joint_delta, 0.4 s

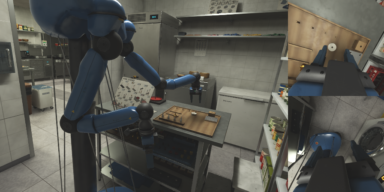R joints 0 -31 140 0 -100 -4, 269 -215 918, 15 0 -99, 8 -100 1, 94. L joints 24 43 62 -7 -90 47, 661 507 993, 19 22 -96, 94 -32 11, 58. Torso joints 735. Base. Camera 243 -866 1383, -2 96 -26, 100 4 5

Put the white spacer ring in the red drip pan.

L490472461486568369500 B500500500
